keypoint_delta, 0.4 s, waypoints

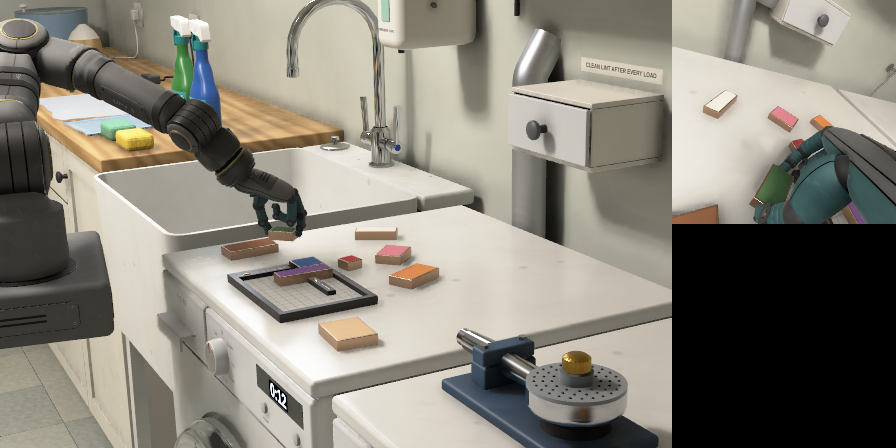R -99 472 1676, 10 94 32, 95 1 -33, 24, tips 13 14 104, 13 63 105, 5 38 53. Base. Camera 1373, -1 27 96, 100 4 0

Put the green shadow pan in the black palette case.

R507498450486500488463499518t501511498i501489498m500499501 B501500500
